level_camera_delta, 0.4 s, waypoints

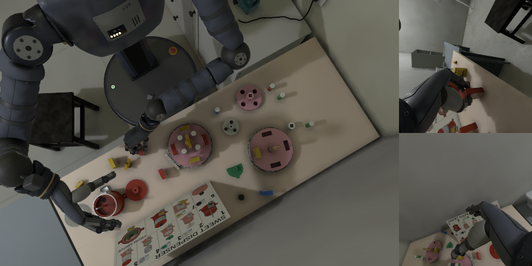R -205 740 -65, 82 54 17, 8 18 -98, 96, tips 15 -12 123, 21 106 124, 4 106 125, -13 107 122, -28 104 102. L -225 1153 87, 11 82 -56, 98 0 20, 12, tips 15 -33 124, 23 -60 125, 7 -60 125, -10 -40 65, -22 -39 59. Camera 1201, 0 99 13, 100 0 0

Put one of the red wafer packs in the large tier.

R500500500 L500479500500500500488t501489496i499505498m499505498r500500495l501499496
